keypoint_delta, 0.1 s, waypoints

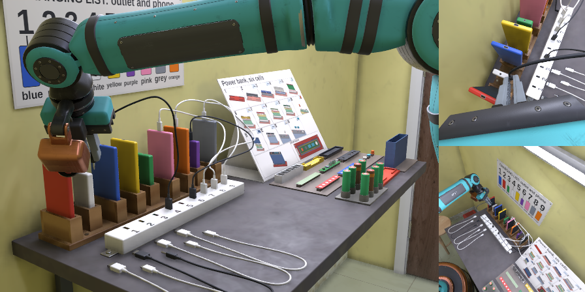R -239 215 841, 2 84 55, 100 -1 -1, 8. Base. Camera 384, 0 23 97, 100 1 0

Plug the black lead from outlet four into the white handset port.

R499499500506498503491499503 B500500500
